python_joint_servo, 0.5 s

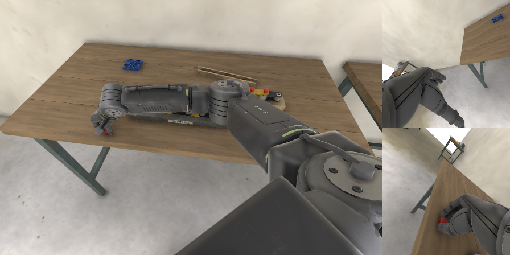R joints 67 22 -79 82 49 -57 34, 602 -7 14, 0 0 -100, 87 50 0, 10, tips 13 29 105, 20 52 105, 5 50 105, -9 33 54, -18 33 49. L joints 149 81 -125 107 90 -77 26, 476 402 302, 0 0 -100, -100 0 0, 81, tips 13 10 103, 18 -89 104, 3 -90 105, -11 -90 102, -24 -88 86. Torso joints 678. Base. Head -33 51. Camera 117 -39 522, 52 -34 -78, -54 -84 0
right.servo_j([1.172, 0.386, -1.383, 1.429, 0.855, -0.987, 0.595])
right.gripper.move(0.010)
right.move_thumb(0.013, 0.029, 0.105)
right.move_index(0.020, 0.052, 0.105)
right.move_middle(0.005, 0.050, 0.105)
right.move_ring(-0.009, 0.033, 0.054)
right.move_little(-0.018, 0.033, 0.049)
left.servo_j([2.607, 1.410, -2.178, 1.876, 1.562, -1.340, 0.447])
left.gripper.move(0.081)
left.move_thumb(0.013, 0.010, 0.103)
left.move_index(0.018, -0.089, 0.104)
left.move_middle(0.003, -0.090, 0.105)
left.move_ring(-0.011, -0.090, 0.102)
left.move_little(-0.024, -0.088, 0.086)
torso.move(0.678)
base.move(0.000, 0.000, 0.000)
head.move(-0.574, 0.895)

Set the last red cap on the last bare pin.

right.servo_j([1.250, 0.499, -1.336, 1.560, 0.956, -1.076, 0.564])
right.gripper.move(0.000)
right.move_thumb(0.014, 0.037, 0.102)
right.move_index(0.019, 0.047, 0.104)
right.move_middle(0.006, 0.046, 0.103)
right.move_ring(-0.009, 0.033, 0.051)
right.move_little(-0.018, 0.033, 0.045)
left.servo_j([2.607, 1.411, -2.178, 1.877, 1.562, -1.341, 0.448])
